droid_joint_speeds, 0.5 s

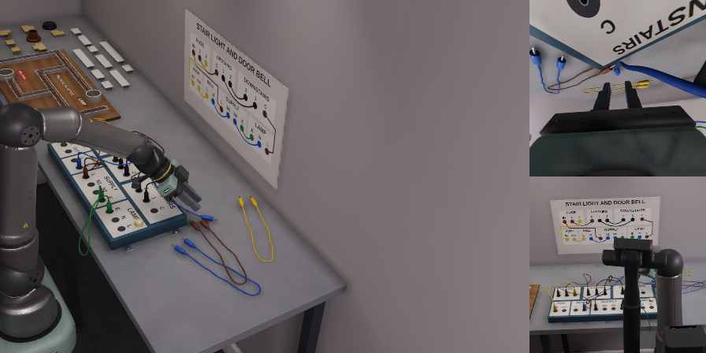R joints -25 3 -11 125 -59 35 -88, 522 13 63, 57 -37 -73, 54 84 0, 26. Torso joints 341. Base. Camera -151 -1177 1168, 49 64 -59, 83 -55 9

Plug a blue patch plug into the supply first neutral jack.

[0.06, 0.07, 0.00, -0.06, 0.29, -0.06, -0.28, 0.89, 0.000, 0.000, 0.000, 0.000]
